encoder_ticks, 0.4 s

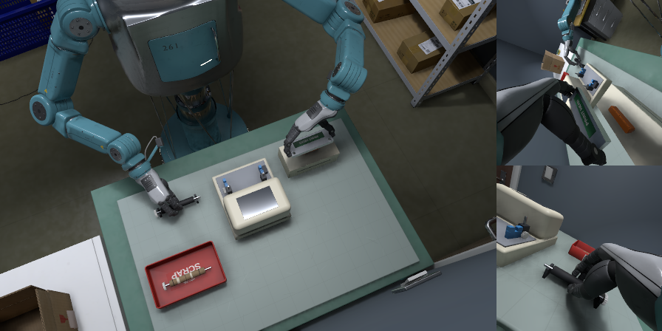R joints 16 41 -32 116 12 -46 54, 503 -184 39, 33 31 -89, 94 0 35, 16, tips 15 30 125, 21 60 126, 4 61 125. L joints 55 47 -36 99 86 -76 -61, 518 223 167, 37 0 -93, 0 100 0, 96, tips 16 21 118, 21 -115 119, 4 -114 120. Torso joints 374. Base. Camera 903 -104 1187, -35 13 -93, 37 93 -1
2235,2517,1682,3366,2190,1522,2658,16,15,30,125,21,60,126,4,61,125,2669,2588,1633,3175,3024,1183,1350,96,16,21,118,21,-115,119,4,-114,120,374,0,0,2048

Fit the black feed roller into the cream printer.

2235,2518,1682,3365,2190,1522,2658,0,16,42,122,20,54,124,4,58,125,2669,2588,1633,3176,3024,1183,1351,96,15,5,123,21,-103,124,4,-107,122,374,0,0,2048
